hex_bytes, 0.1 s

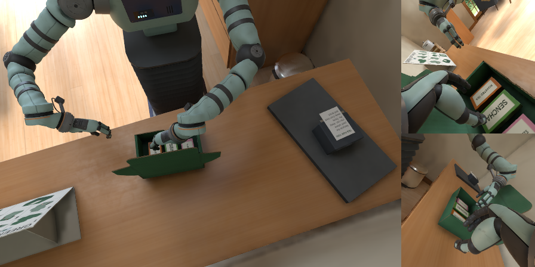R -367 831 307, 16 99 -6, 98 -16 -8, 29, tips 13 18 105, 18 60 105, 3 60 105. L -141 844 272, 1 100 0, 98 -1 17, 57, tips 13 -5 105, 17 -74 106, 4 -74 105. Base. Camera 983, -3 94 34, 100 3 0

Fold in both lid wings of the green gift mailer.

79F8197C87B4764703A318008008008008008008008008008038AD7C485476A8A967C8007B7800800858800800840800800800800
